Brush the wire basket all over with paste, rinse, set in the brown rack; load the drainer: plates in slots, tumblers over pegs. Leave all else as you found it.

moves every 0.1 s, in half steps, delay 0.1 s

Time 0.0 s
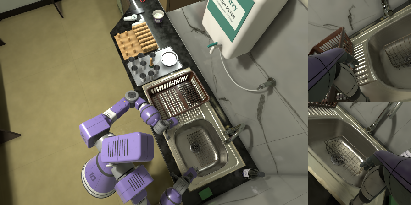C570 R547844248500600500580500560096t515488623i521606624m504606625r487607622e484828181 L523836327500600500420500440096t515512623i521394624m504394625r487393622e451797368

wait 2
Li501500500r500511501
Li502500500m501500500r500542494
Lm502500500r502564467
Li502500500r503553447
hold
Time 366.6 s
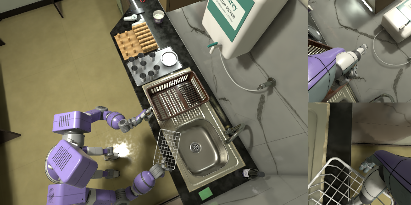C570 R504848259519575563494565425082t515498625i521596626m504595625r487596621e437819208 L494793333596495473474505404000t568407580i522461560m505462552r488464549e388836355

R490464469e502488469
R493476479e505486473
R497488490
hold
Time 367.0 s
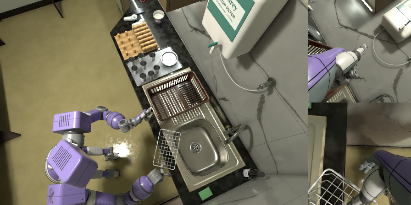C570 R503841253519575564494565425082t515498625i521596626m504595625r487596621e438817202 L494793333596495473474505404000t568407580i522461560m505462552r488464549e388836355

R500500500
hold
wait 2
L498498500
hold
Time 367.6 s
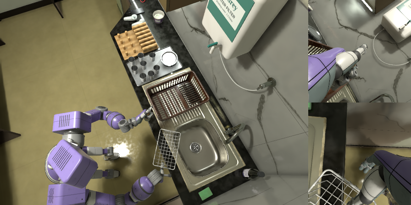C570 R502841253519575564494565425082t515498625i521596626m504595625r487596621e438817202 L494792333596495473474505404000t568407580i522461560m505462552r488464549e388836355

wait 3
Rt500497500i501503500m500502500r500493500
Rt500494499i502507499m501505500r500467492
Rt500491499i503509499m502509500r502448469
Rt500492499m502509500r503455451
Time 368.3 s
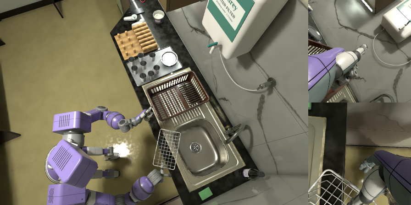C570 R502841253519575564494565425090t515495624i522600625m504599626r487575618e438817202 L493792333596495474474505404000t568407580i522461560m505462552r488464549e388836355

Ri501504499r502478456
Rr501495474
hold
Rr500499496
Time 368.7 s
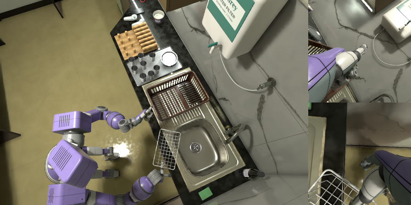C570 R502841253519575564494565425096t515488623i524606624m506606626r490541569e438817202 L493792333596495474474505404000t568407580i522461560m505462552r488464549e388836355

hold
R500498500500496500500t500505501i500491501m500495500
R502494498502490500500t500511501i500485501m500489500e503490488
R501490496504480498500t500512501i500486501m500489500e507480473
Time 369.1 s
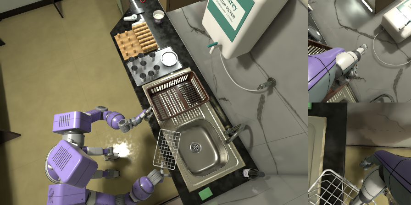C570 R502841253518575564496566425096t515491624i524601625m506604626r490540566e438816201 L493792333596495474474505404000t568407580i522461560m505462552r488464549e388836355

R501488496506472497500t500513500i500488500m500489500e507470461
R500488496506466497500t500512500i500488500m500488500e507470461
R501484496508462497500t500513500i500489500m500488500e505476471
R501486496508462497500t500513500i500488500m500488500
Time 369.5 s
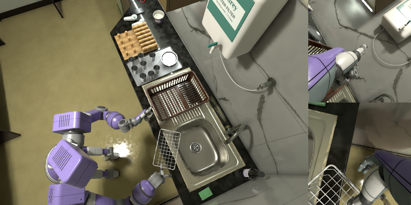C570 R502838252505572569513568428064t515506624i524584625m506588626r490540566e440811194 L493792333596495473474505404000t568407580i522461560m505462552r488464549e388836355

R501486496505464495500t500512500i500495500m500488500
R500490498505462493500t500509500i500495500m500489500
R502490498505462493500t500502500i500496500m500495500
R502490498505464493500t500502500m500497500
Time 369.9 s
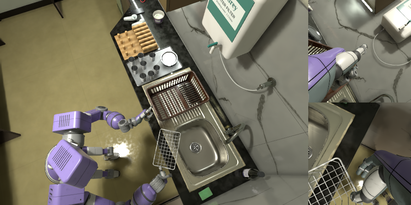C570 R502835251487569571535570438040t515520624i524575626m506574626r490540566e440808192 L493792333596495474474505404000t568407580i522461560m505462552r488464549e388836355

R502490500505464491500t500502499m500498499r500500499
R500492500505464491500t500510498i500496499m500494498r500500497
R500492500505462491500t500501500i500499500m500499500r501500500
R502492500503464490500i500501500r500500501
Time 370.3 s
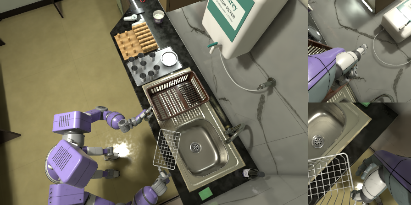C570 R501833251472568568554570453031t515525623i524571625m506570624r490540565e440807191 L493792333596495474474505404000t568407580i522461560m505462552r488464549e388836355

R502494500503464490500
R500494502503464490500
R500496502503464490500
R500494502503464488500
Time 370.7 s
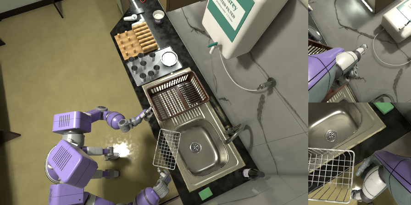C570 R501832251460569560570565472035t515522624i524572625m506572625r490540566e441805191 L493792333596495474474505404000t568407580i522461560m505462552r488464549e388836355

R500494504503464488500
R500496504503464488500
R500498504503464488500
R500498504501464488500
